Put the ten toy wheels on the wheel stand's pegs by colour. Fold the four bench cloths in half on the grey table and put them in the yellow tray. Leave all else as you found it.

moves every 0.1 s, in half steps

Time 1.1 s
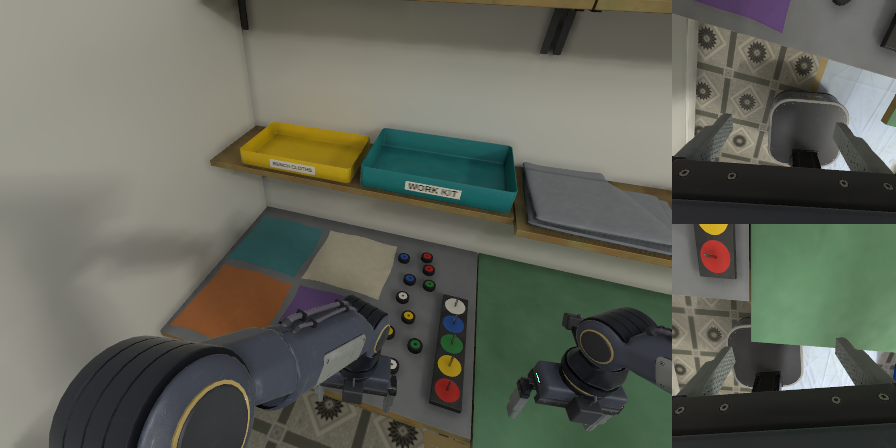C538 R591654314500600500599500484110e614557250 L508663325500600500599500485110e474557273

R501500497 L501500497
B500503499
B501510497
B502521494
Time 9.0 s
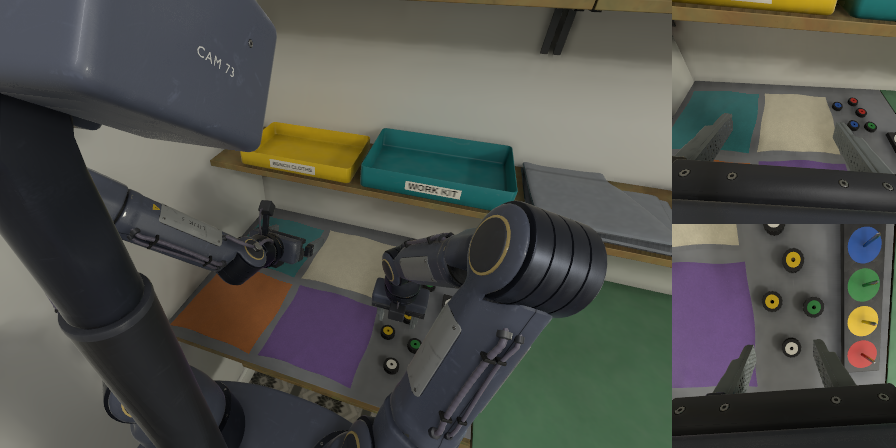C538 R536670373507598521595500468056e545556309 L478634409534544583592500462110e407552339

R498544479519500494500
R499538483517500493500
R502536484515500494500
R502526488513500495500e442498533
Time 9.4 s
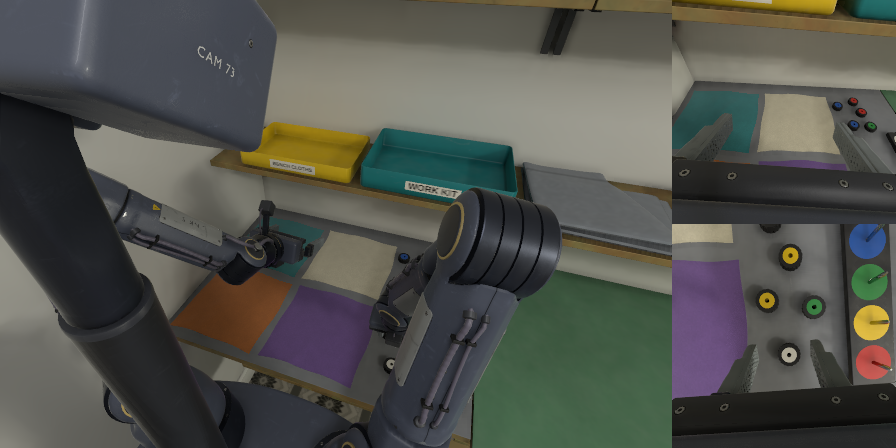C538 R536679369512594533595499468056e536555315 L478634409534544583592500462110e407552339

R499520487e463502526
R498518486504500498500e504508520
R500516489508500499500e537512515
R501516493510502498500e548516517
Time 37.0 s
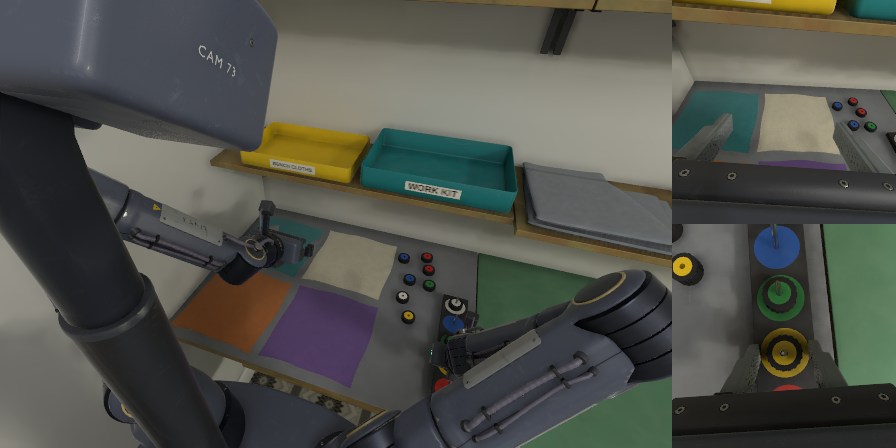C538 R571697364515588545595500468054e578575305 L478634409534544583592500462110e407552339

R500498500
hold
hold
hold
R499486498
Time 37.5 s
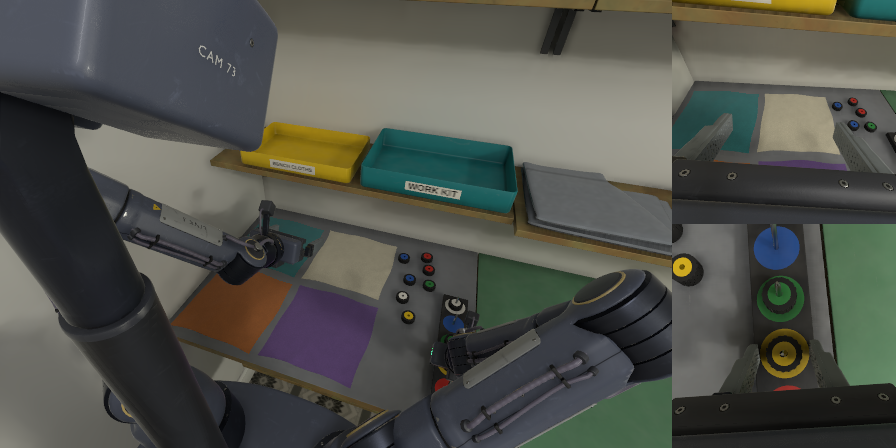C538 R571697364515588545595500468054e578575305 L478634409534544583592500462110e407552339

R499472498
R497456499
R495444504
R485446526
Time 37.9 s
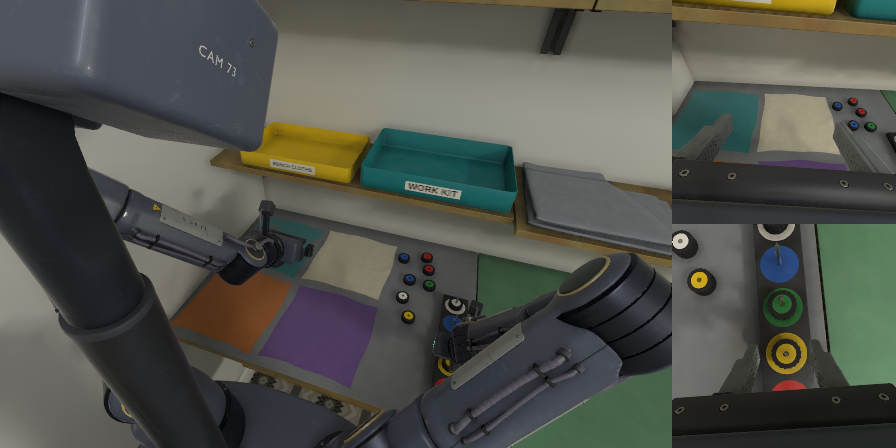C538 R570687365515588545595500468054e569567303 L478634409534544583592500462110e407552339

R473458550
R464480569
R460496575
R460502575
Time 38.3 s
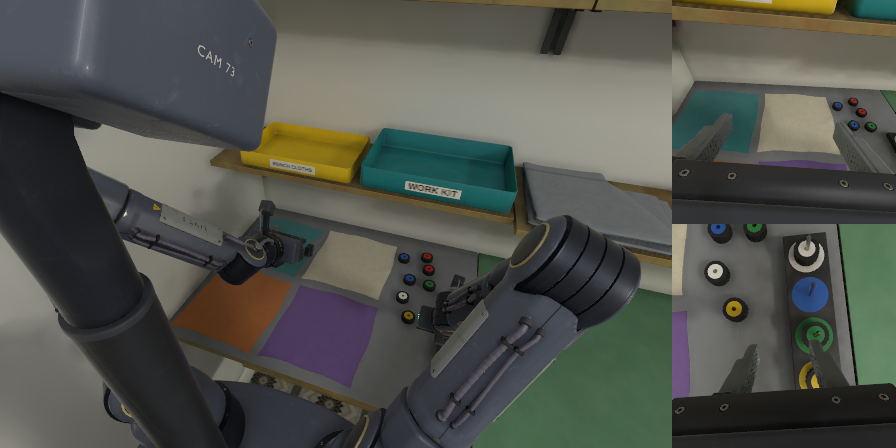C538 R563684380515588545595500468054e560564313 L478634409534544583593500462110e407552339

R459502578499500498500
R459504578
R462508575
R466526564
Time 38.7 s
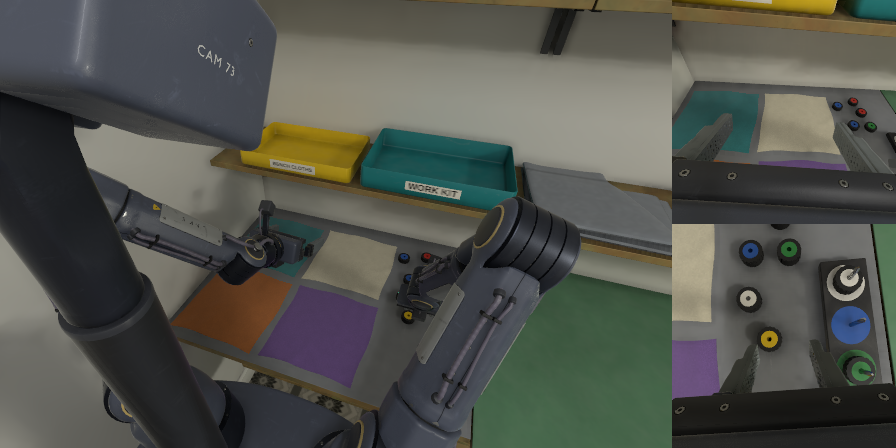C538 R555685396516588544595500468054e555567327 L478634409534544583592500462110e407552339

R474548548
R485558526
R495560509
R500548500
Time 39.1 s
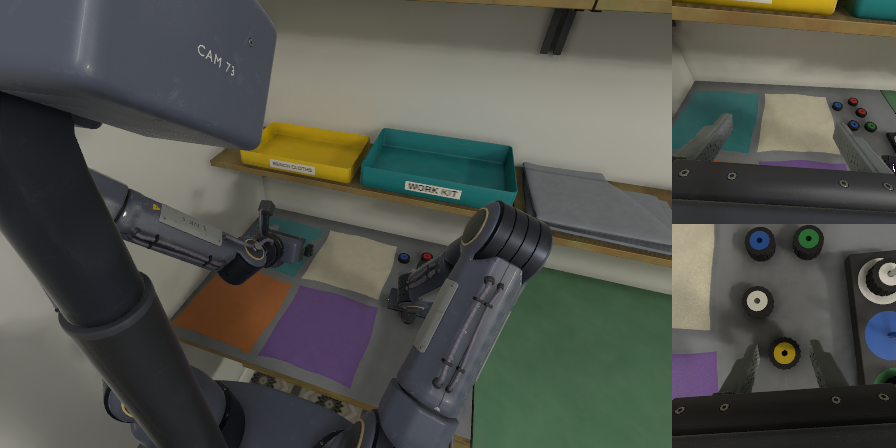C538 R552698401516588544595499468054e557577339 L478634409534544583592500462110e407552339

R499532498
R499514498
hold
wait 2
R499498498500500500474
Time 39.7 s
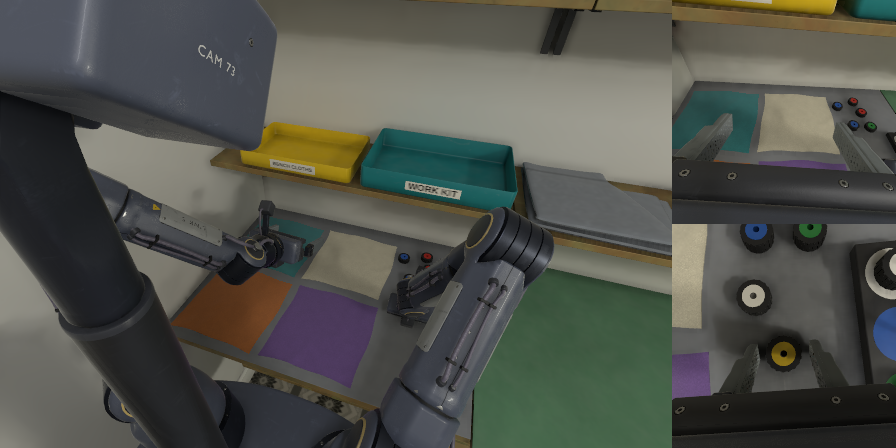C538 R552701401515588544595500468054e560581341 L478634409534544583592500462110e407552339

hold
hold
hold
R499500498
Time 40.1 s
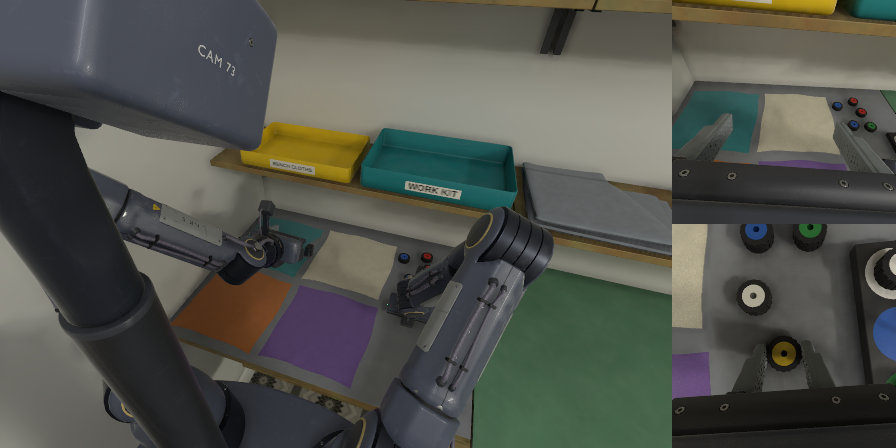C538 R552701401516588544595500468036e560581341 L478634409534544583592500462110e407552339

hold
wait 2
R499488498
R499474498
R499454498e470460480
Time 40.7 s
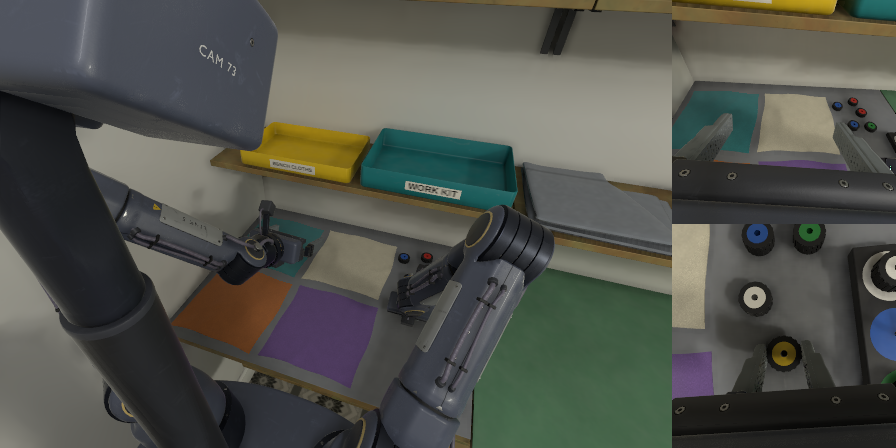C538 R552698401515588544595500468036e559579340 L478634409534544583592500462110e407552339

R500440496e462450471
R506430484e469446452
R514432466e485450437
R527452445e500460433
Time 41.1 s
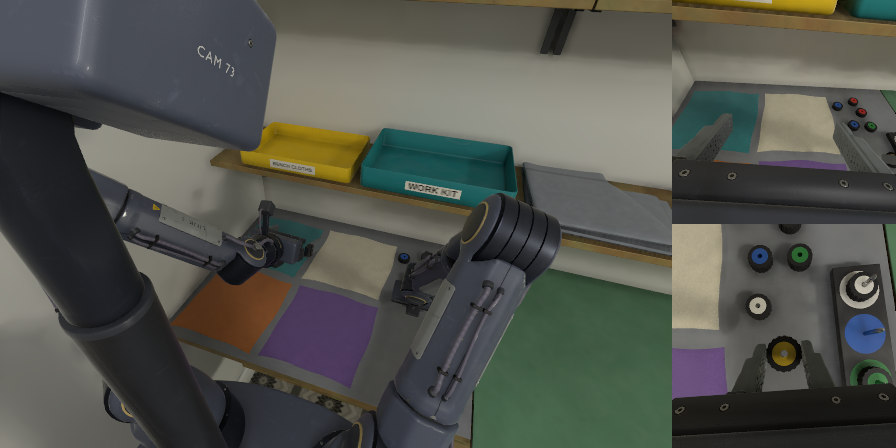C538 R554685398515588545595500468036e553567330 L478634409534544583592500462110e407552339

R537478428
R540494420
R540498418
R540500418
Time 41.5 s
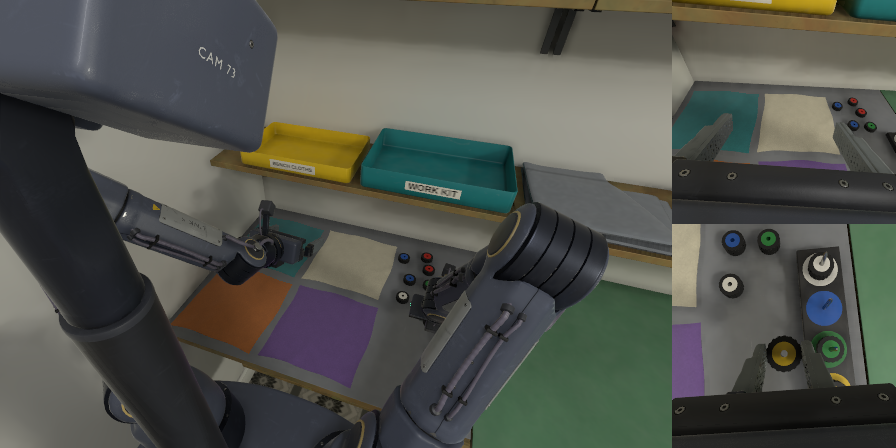C538 R562682382515588545595500468036e556563316 L478634409534544583592500462110e407552339

R540502418
R534502427
R528502438
R519508457
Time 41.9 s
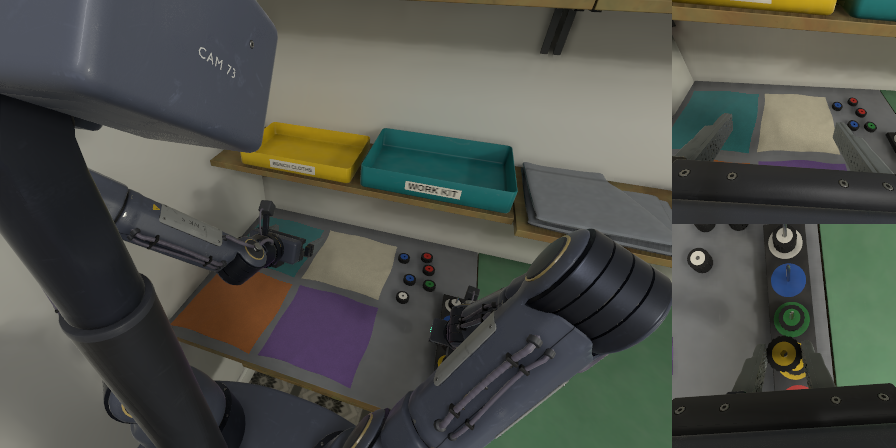C538 R570682367515588544595500468036e561561304 L478634409534544583592500462110e407552339

R510512476
hold
R501502497
hold
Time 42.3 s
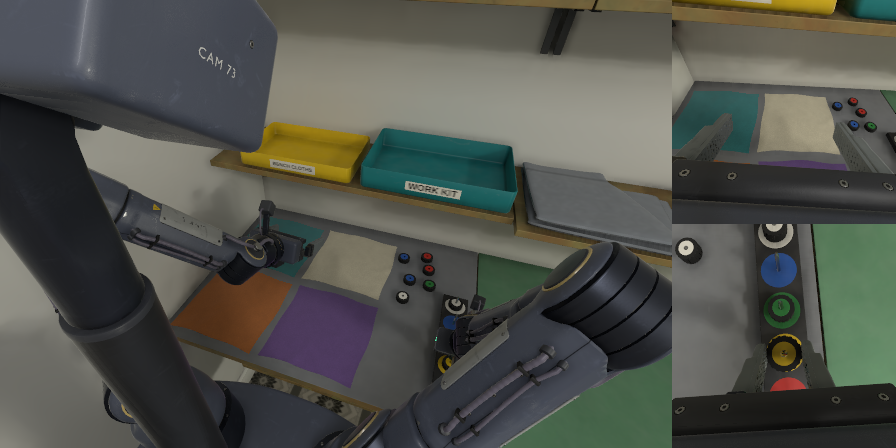C538 R571684364515588544595500468036e563563302 L478634409534544583592500462110e407552339

hold
R497498499
R497502499
R497506499
R497510499
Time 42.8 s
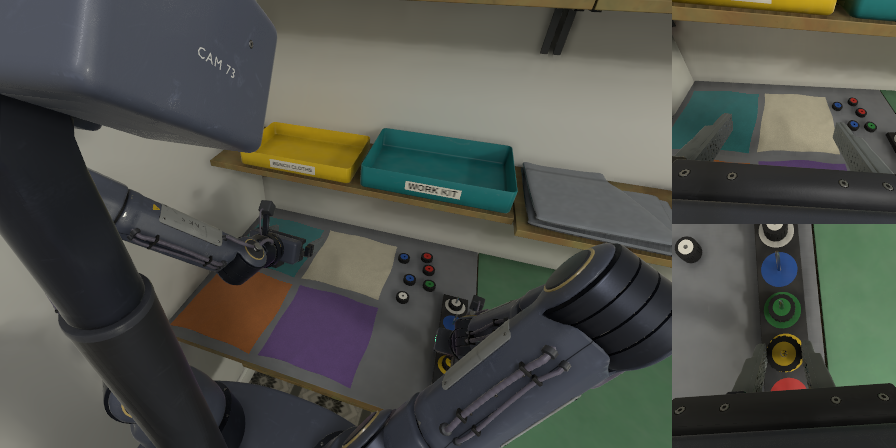C538 R571685364516588544595500468036e565564302 L478634409534544583592500462110e407552339

R497512497
R498512496
R499510498
R497510499
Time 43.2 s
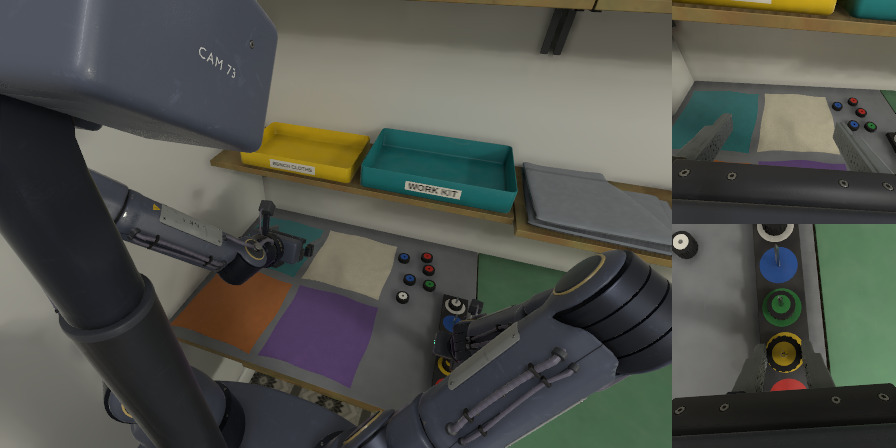C538 R571688364515588544595500468036e568566303 L478634409534544583592500462110e407552339

R499510498
R499508498
R499510498
R499510498
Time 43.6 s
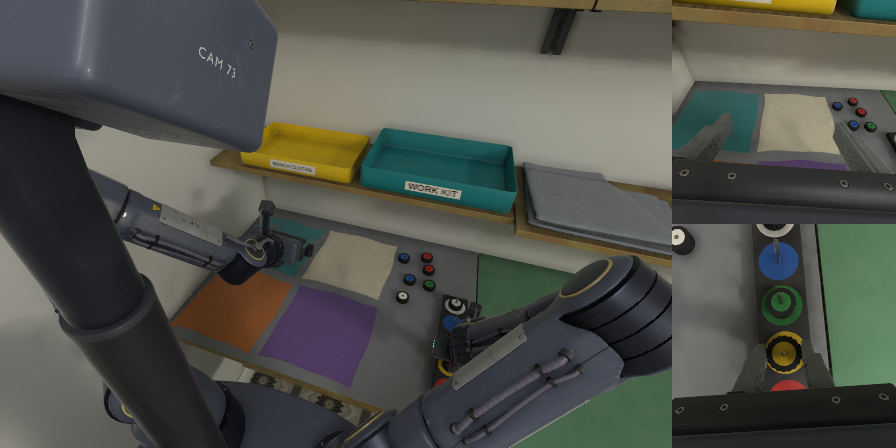C538 R571690364515588544595500468036e571569303 L478634409534544583592500462110e407552339

R498510501
R498510501
R499508498
R499502498
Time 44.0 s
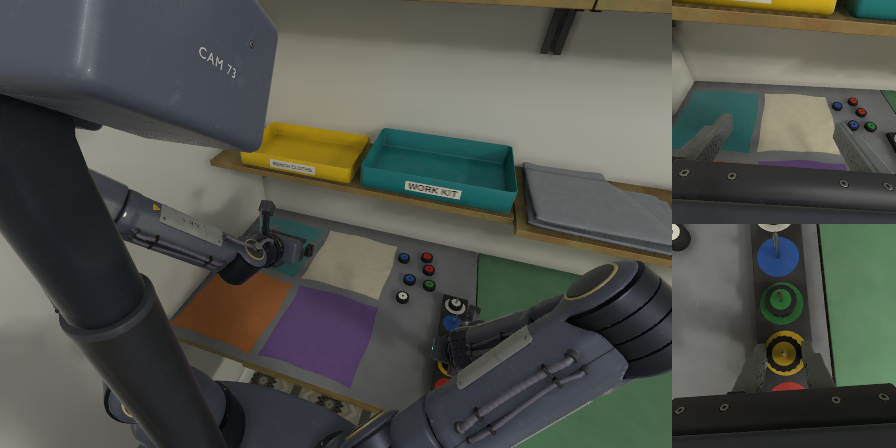C538 R571692364515588544595500468036e574571304 L478634409534544583592500462110e407552339

hold
hold
R499500498500500500517
hold
hold
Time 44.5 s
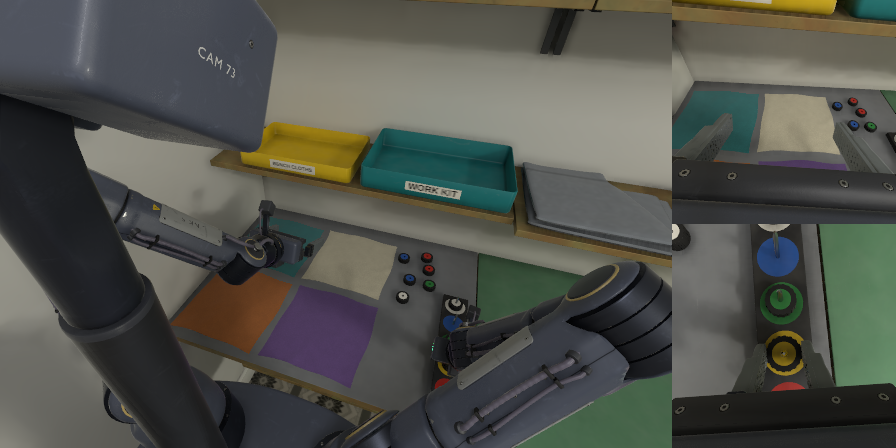C538 R571692364515588544595500468042e574571304 L478634409534544583592500462110e407552339

hold
hold
hold
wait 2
R497486499
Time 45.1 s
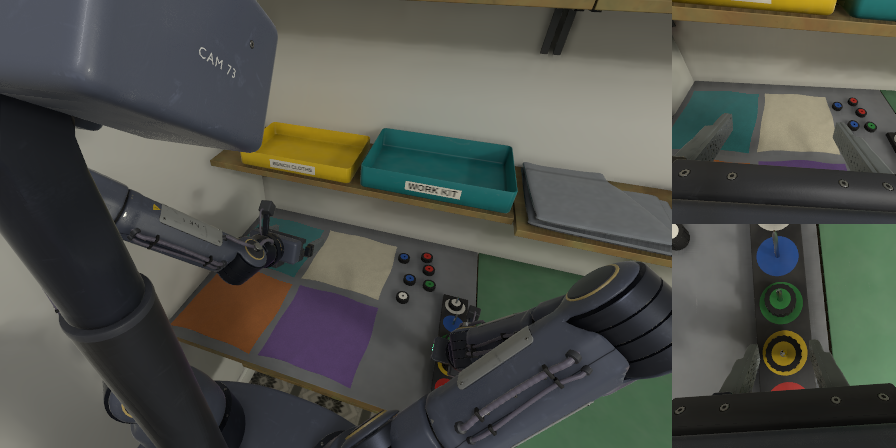C538 R571692364515588544595500468053e574571304 L478634409534544583592500462110e407552339

R498472501
R495456509
R491452521
R481464547
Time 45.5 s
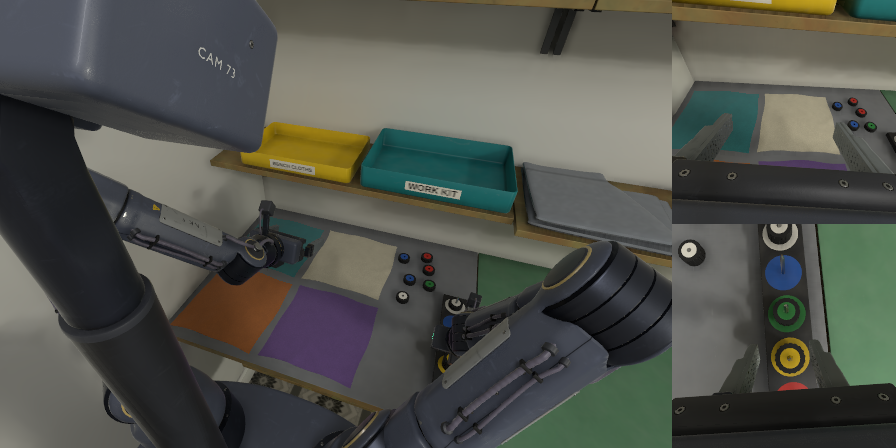C538 R570684367516588544595500468053e565564303 L478634409534544583593500462110e407552339

R472484573e461492562
R466498586e470504578
R466500586e471508575
R468500585e472512568
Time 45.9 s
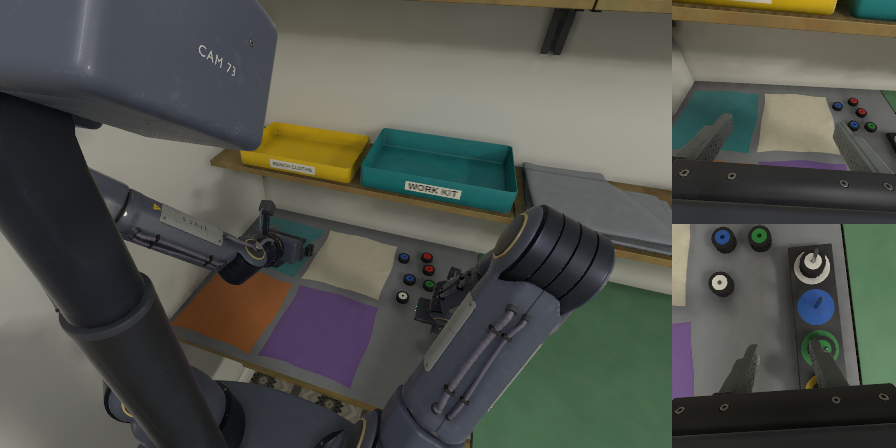C538 R563683385515588544595500468053e557564318 L478634409534544583593500462110e407552339

R466500586e475518565
R466500586
R468500585
R469502587
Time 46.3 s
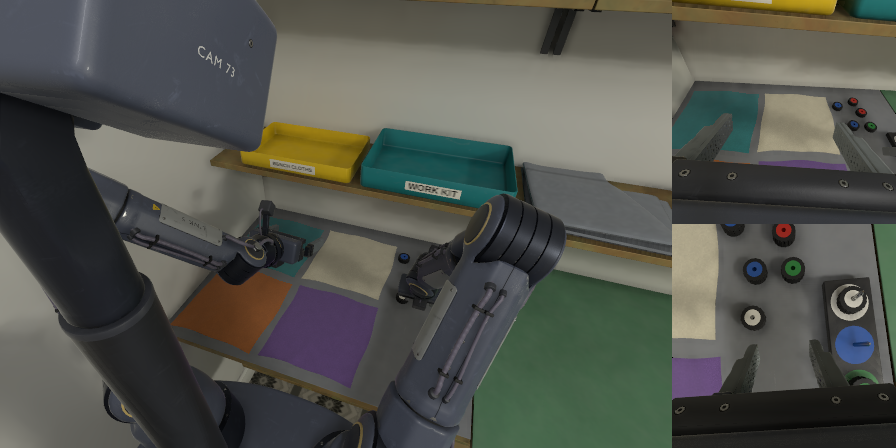C538 R556684404515588544595499468053e554568330 L478634409534544583592500462110e407552339

R468506583
R472524573
R478544557
R488558533
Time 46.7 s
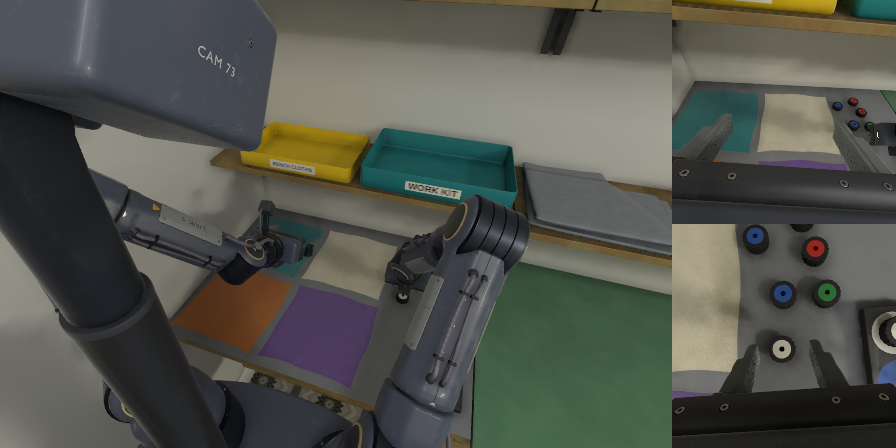C538 R551691419515589544595500468053e552577343 L478634409534544583592500462110e407552339

R494562511
R499550498e482526534
R501532497
R503516497
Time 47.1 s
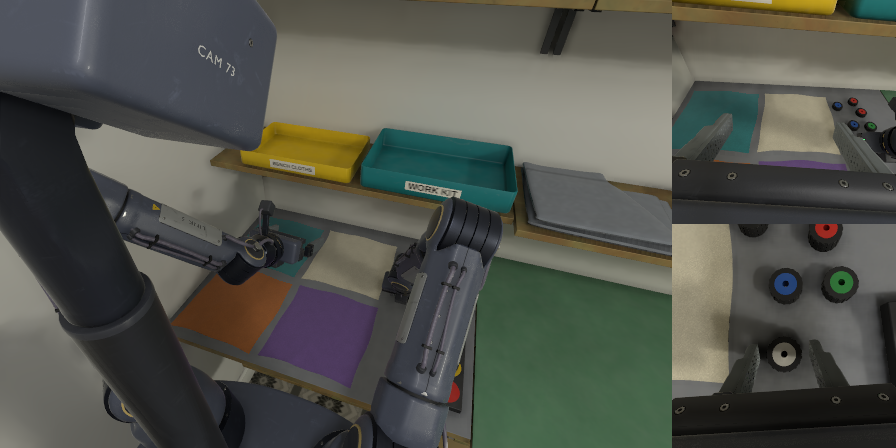C538 R551701419515588544595500468053e548583351 L478634409534544583592500462110e407552339

hold
hold
hold
R499498498500500500474
hold
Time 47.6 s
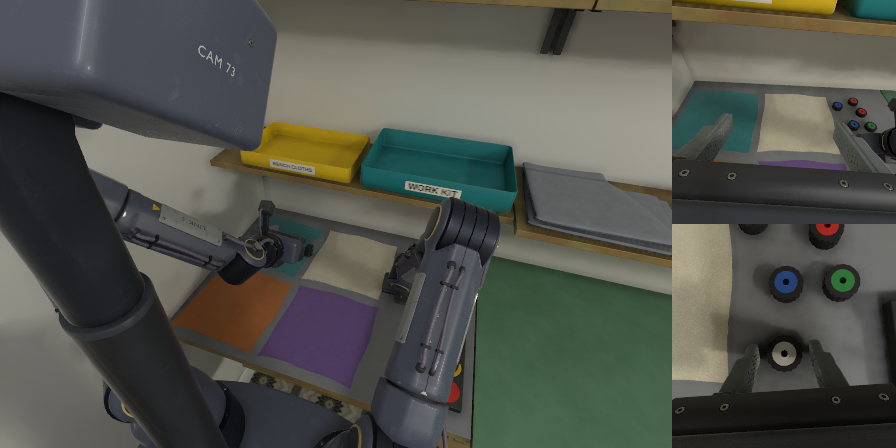C538 R550701419515588544595500468053e547583351 L478634409534544583592500462110e407552339

hold
hold
hold
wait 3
R499488498
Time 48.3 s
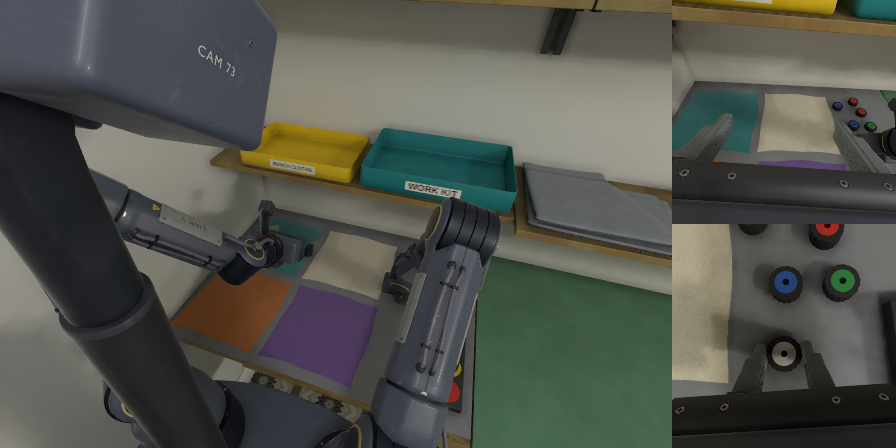C538 R550701419515588544595500468036e548583351 L478634409534544583592500462110e407552339

R499476498
R499458498
R501444497
R511432495
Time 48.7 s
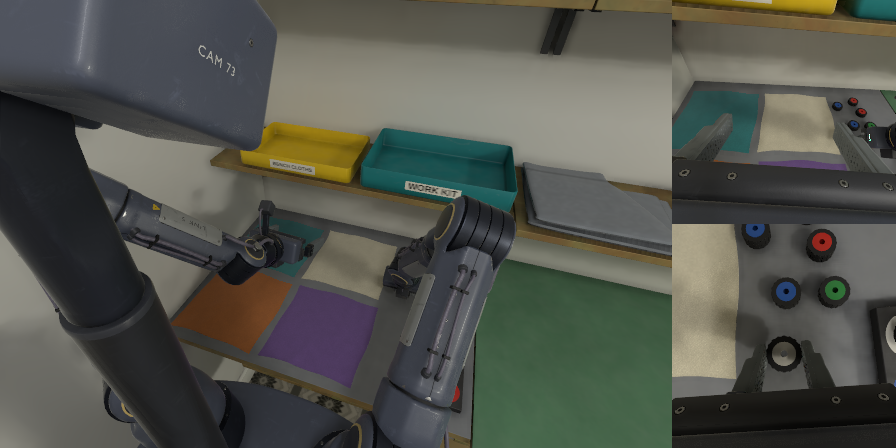C538 R551693419515588544595500468036e550579346 L478634409534544583592500462110e407552339

R525432492
R548448484
R567472479
R578488478
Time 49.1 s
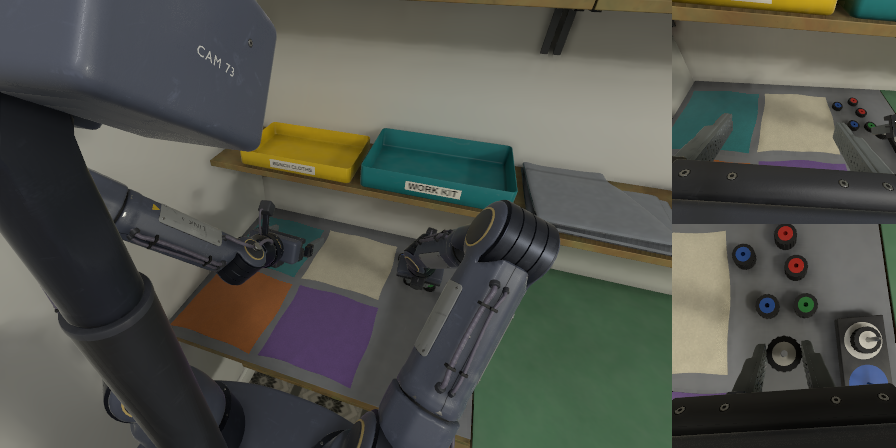C538 R560682416515588544595500468036e559575335 L478634409534544583592500462110e407552339

R578496478
R581498477
R577498476502500499500
R570498480
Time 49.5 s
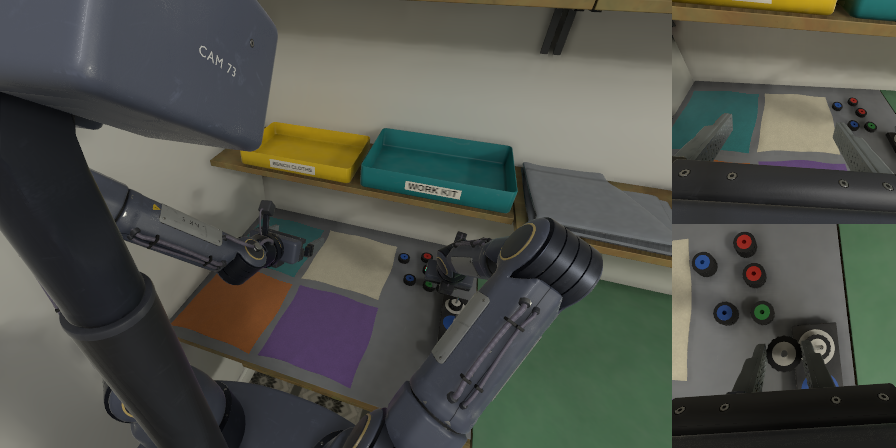C538 R577682412515588544595500468036e568577328 L478634409534544583592500462110e407552339

R558500482
R540506487
R519512494
R507508497
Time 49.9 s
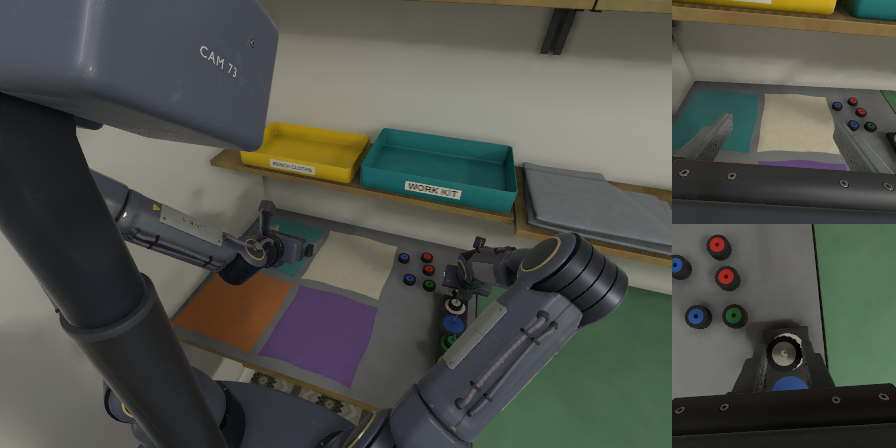C538 R586683409515588545595500468036e573579325 L478634409534544583592500462110e407552339

R501502497
hold
hold
hold
R497502499
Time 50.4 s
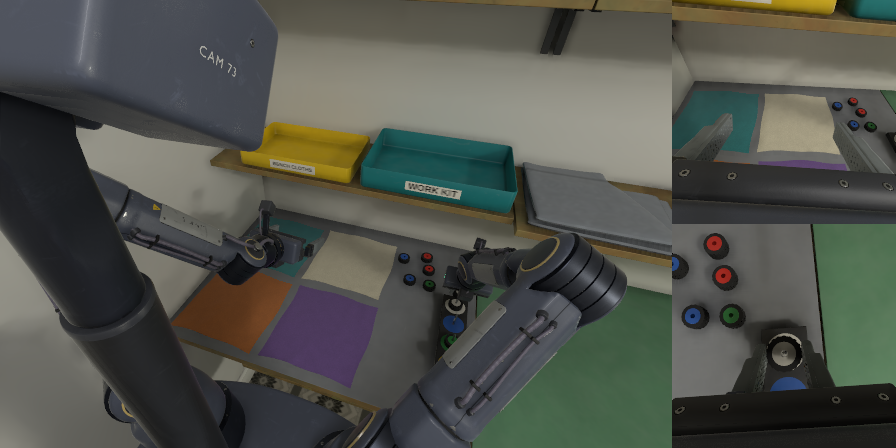C538 R587684409515588545595500468036e573579325 L478634409534544583592500462110e407552339

R498504501
R498508501498500501500
R497508499
R497510499
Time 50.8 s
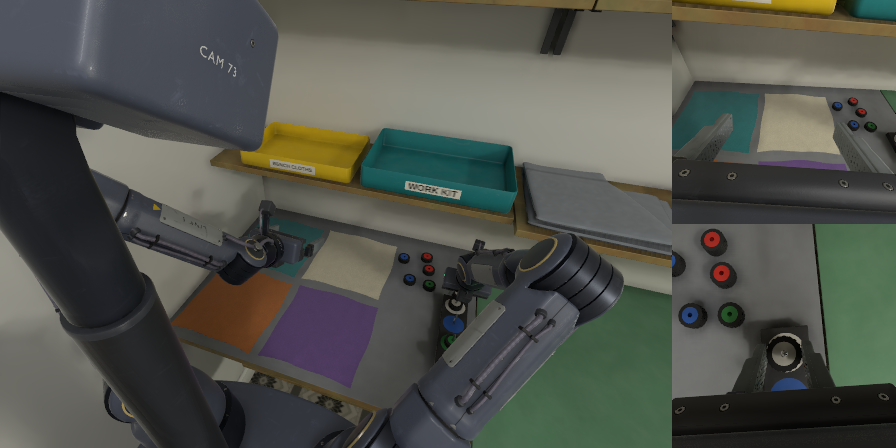C538 R586686409515589544595500468036e573580326 L478634409534544583592500462110e407552339

R497510499e504508505
R499510498e506508504
R499510498e502506506
R499510498e500506506
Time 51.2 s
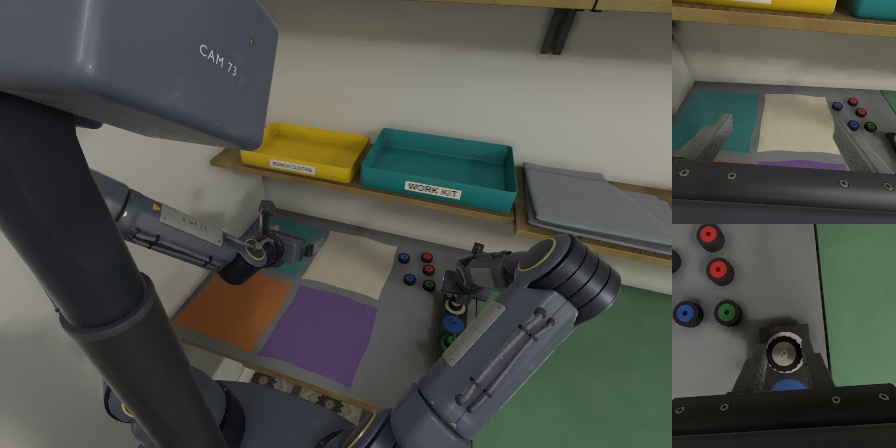C538 R586689409515589544595500468036e574582327 L478634409534544583592500462110e407552339

R497508499
R499508498
R499510498
R499510498
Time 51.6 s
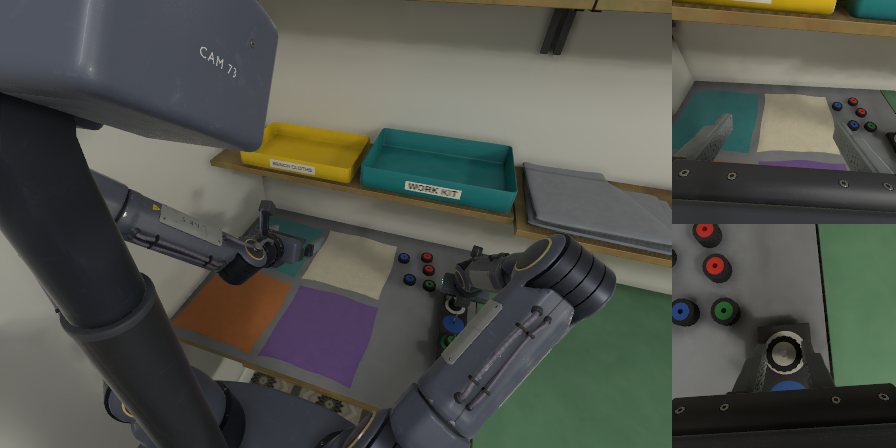C538 R586691409515589544595500468036e574583329 L478634409534544583592500462110e407552339

R497508499
R497506499
hold
R499500498
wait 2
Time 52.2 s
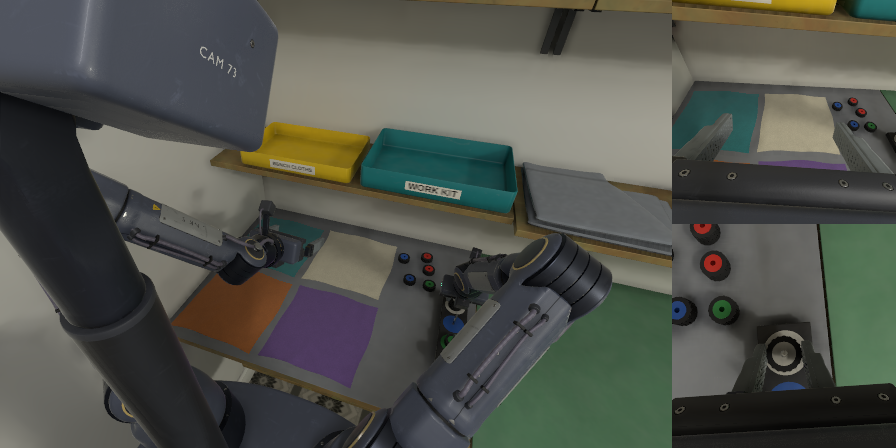C538 R586692409515589544595500468036e574584330 L478634409534544583592500462110e407552339

R499498498500500500513
hold
hold
hold
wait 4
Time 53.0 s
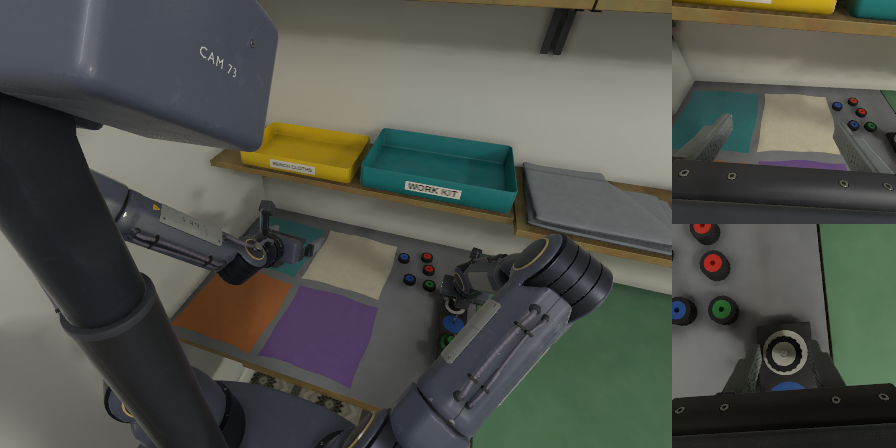C538 R586692409515589544595500468049e574584329 L478634409534544583592500462110e407552339

R497490499
R498478501
R493462505
R485454511
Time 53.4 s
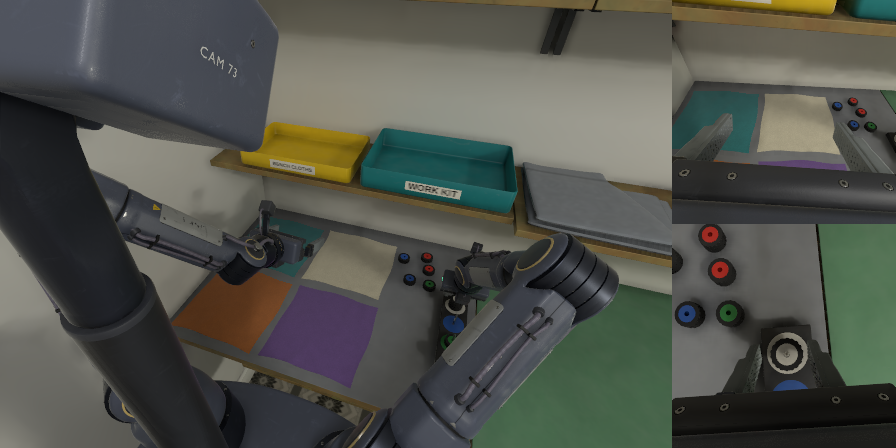C538 R586687410515589544595500468049e574582328 L478634409534544583592500462110e407552339

R466466527
R449490545
R447508555
R453518554502500499500
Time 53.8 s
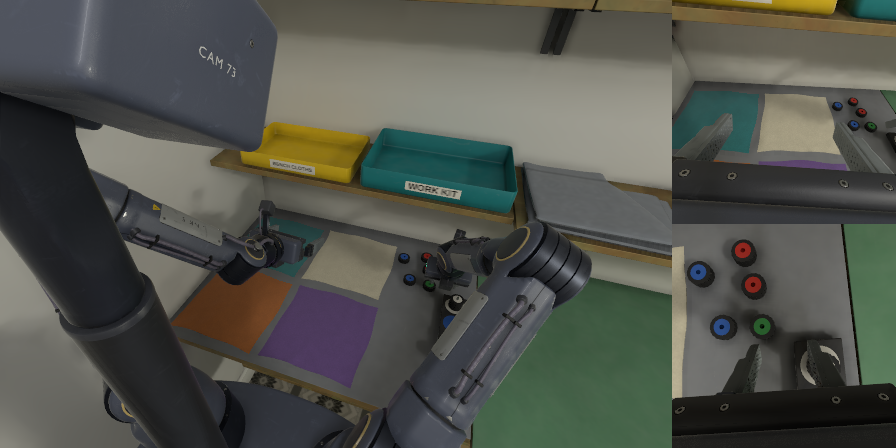C538 R576686420515589544595500468049e569582334 L478634409534544583592500462110e407552339

R469532554e484536554
R481546553e493550555
R494552537e497548545
R498552522e498542536
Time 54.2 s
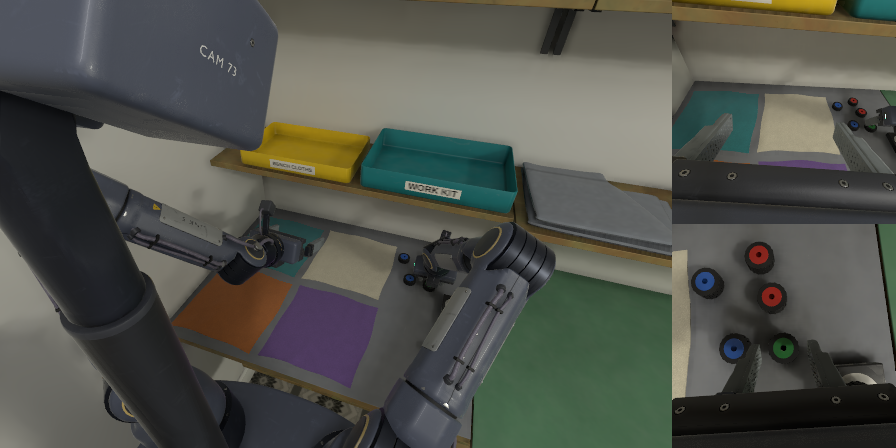C538 R572696430515588544595500468049e566591344 L478634409534544583592500462110e407552339

R502540510e499532524
R502526504
R500512500
hold
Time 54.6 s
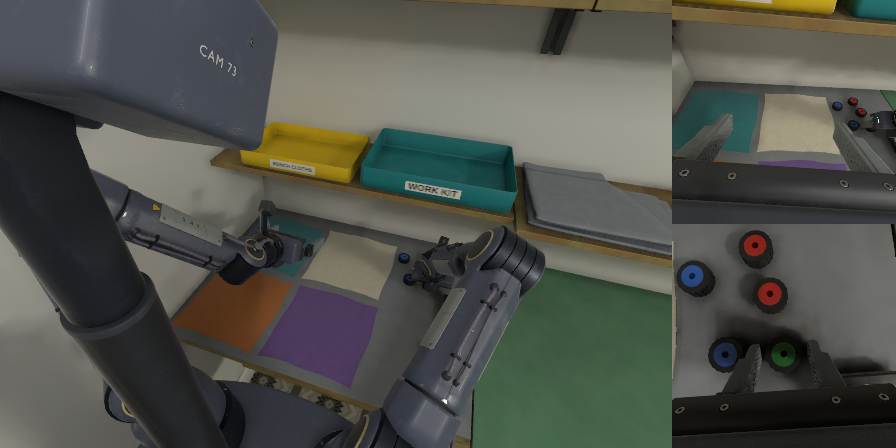C538 R573701431515588545595500468049e566595348 L478634409534544583592500462110e407552339

hold
R499498498500500500478
hold
hold
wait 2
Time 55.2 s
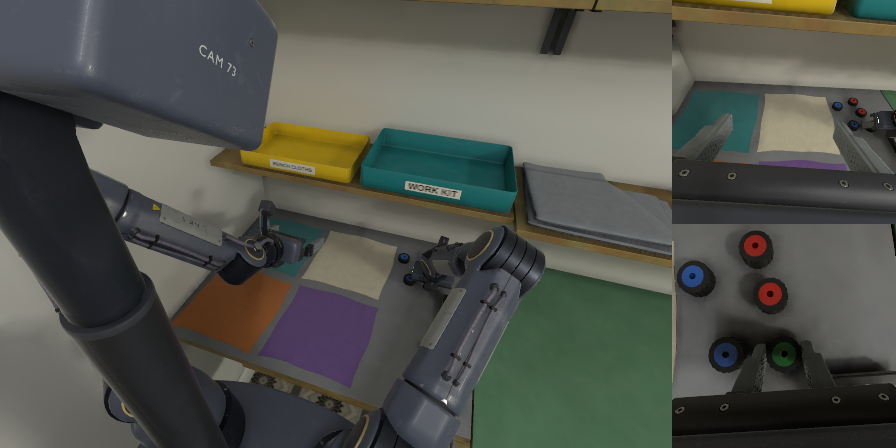C538 R573701431515588544595500468037e566595348 L478634409534544583592500462110e407552339

hold
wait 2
R498486496
R497472493
R495454483
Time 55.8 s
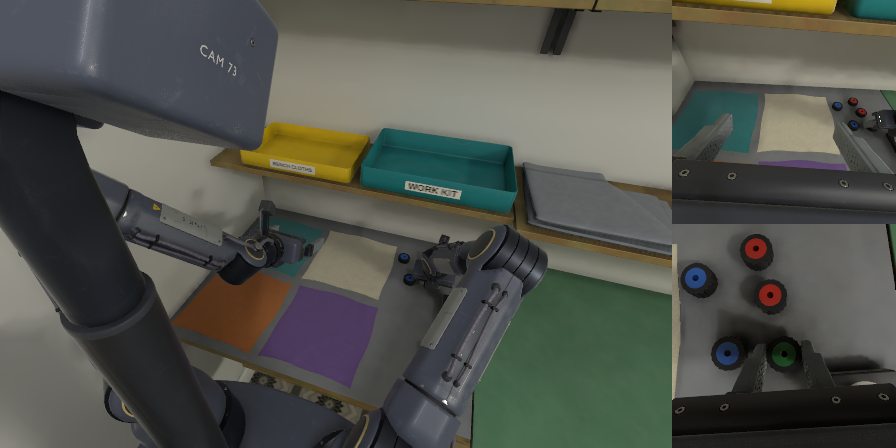C538 R573698430515588545595500468037e566593347 L478634409534544583592500462110e407552339

R493446468
R490442446
R488446425
R490454415
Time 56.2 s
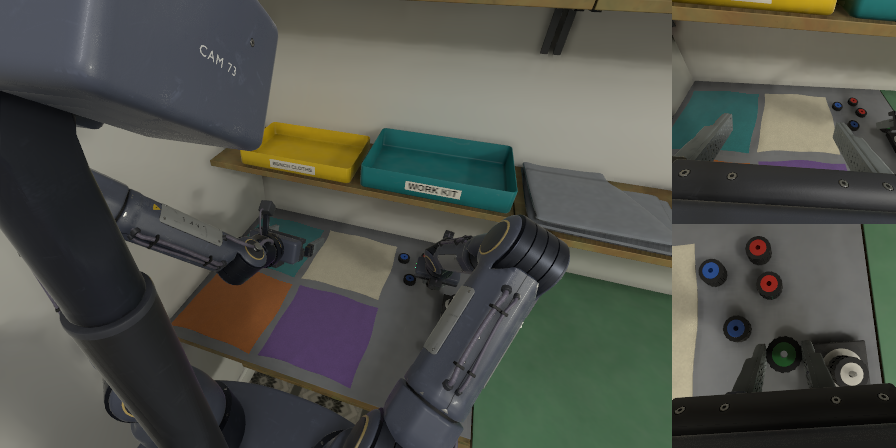C538 R571687420515588545595500468037e565581337 L478634409534544583592500462110e407552339

R493462412
R503476410e495454437
R511488407e499464442
R516498404e497468445
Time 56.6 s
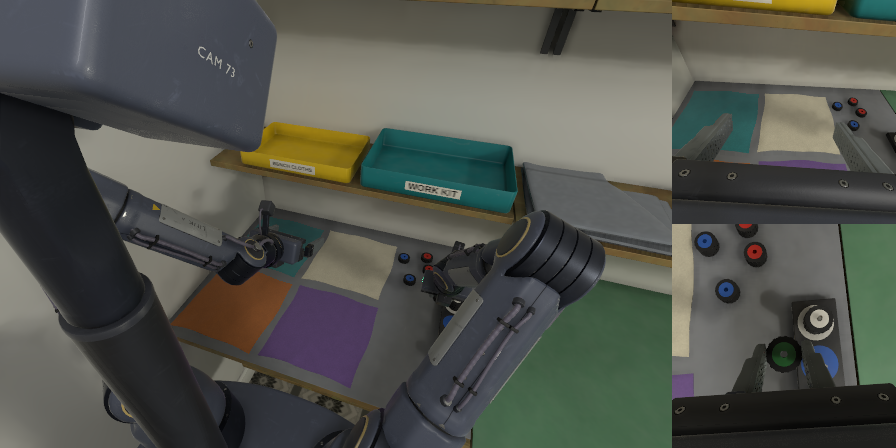C538 R572681401515588545595500468037e563570324 L478634409534544583592500462110e407552339

R516500404e490470450
R516504413e489476459
R514504429e490482472
R510510452500502500500e488490492
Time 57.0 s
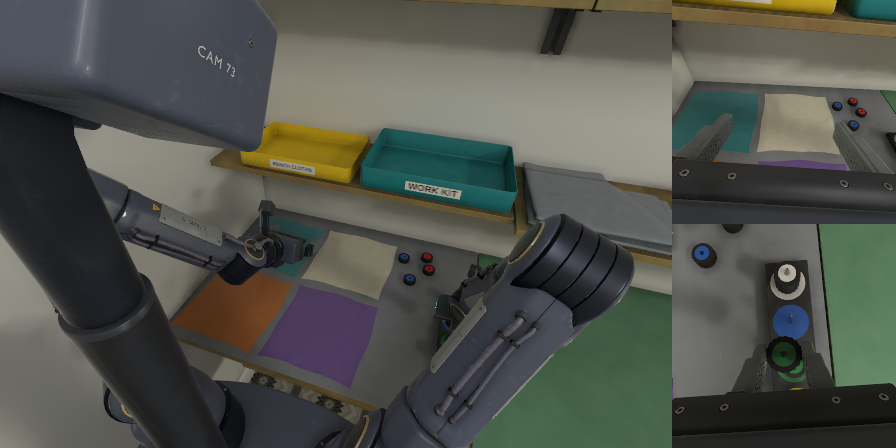C538 R575682383515588545595500468037e560564314 L478634409534544583592500462110e407552339

R504514474e489498509
R497510488e492500512
Re496500506
hold
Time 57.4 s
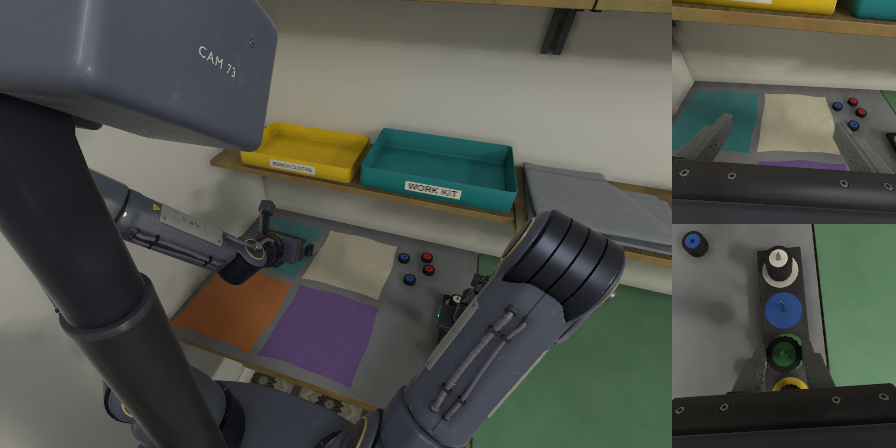C538 R576684379515588545594500467037e559564316 L478634409534544583592500462110e407552339

hold
hold
R502502499
R502506499499498498500
R501508497
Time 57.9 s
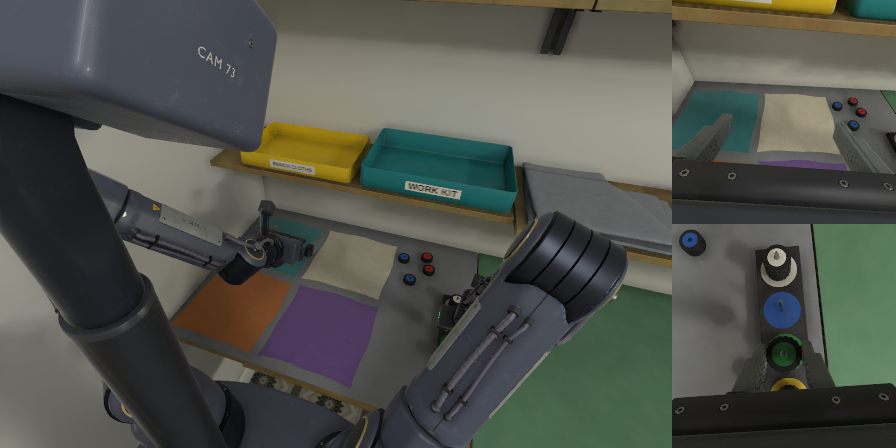C538 R576685379516588544595500468037e560565316 L478634409534544583592500462110e407552339

R499510498
R499510498
R500510500
R499510498
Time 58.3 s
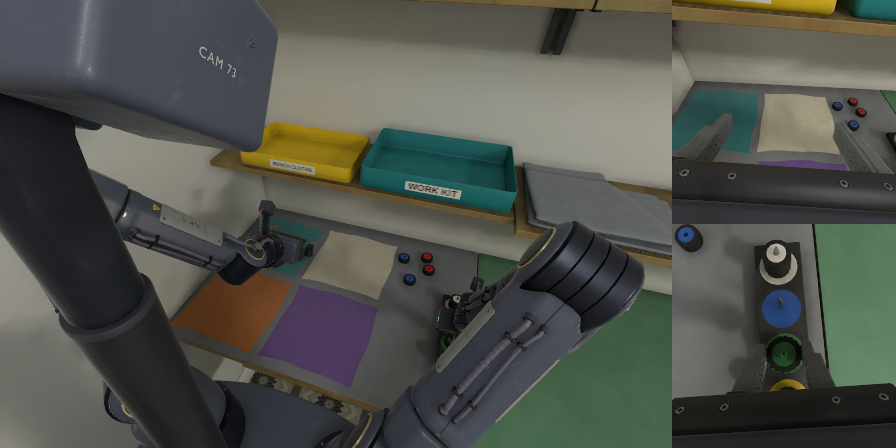C538 R576687379516588544595499468037e565567315 L478634409534544583592500462110e407552339

R499510498
R499510498
R500510500
R499510498
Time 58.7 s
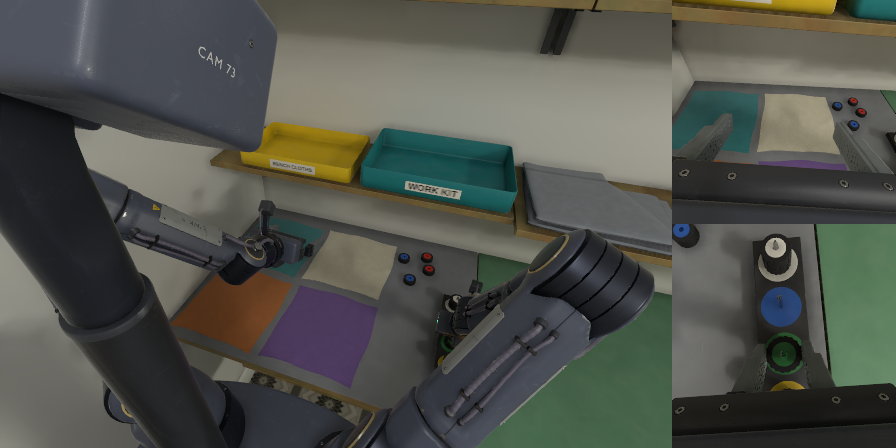C538 R576690379516588544595499468037e568570315 L478634409534544583592500462110e407552339

R499510498
R499510498
R500510500
R499508498
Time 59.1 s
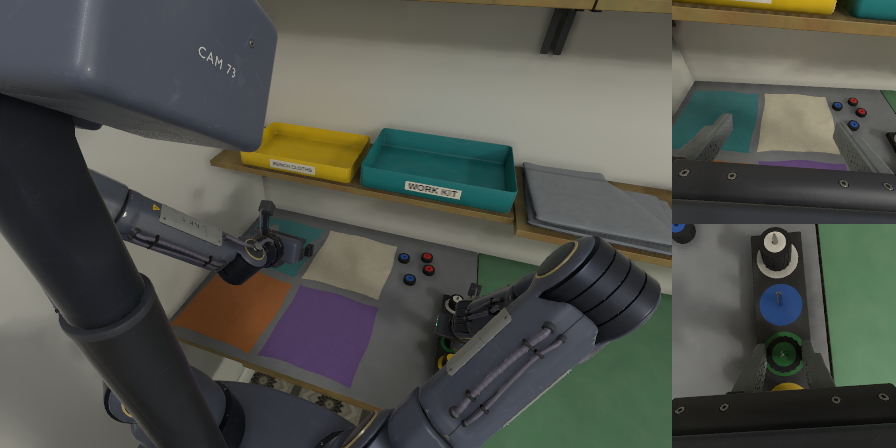C538 R576692379516588544595499468037e571572315 L478634409534544583592500462110e407552339

R499504498
hold
hold
R499500498500500500513
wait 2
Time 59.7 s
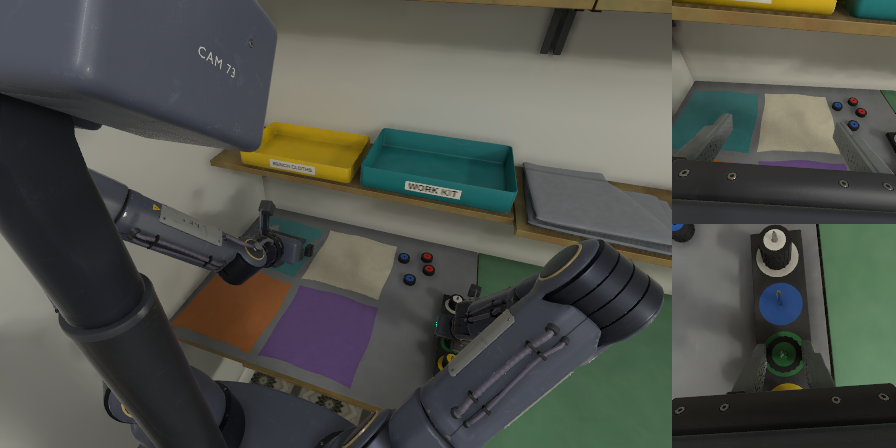C538 R576693379515588545595500468037e572573314 L478634409534544583592500462110e407552339

hold
hold
hold
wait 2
R497488499
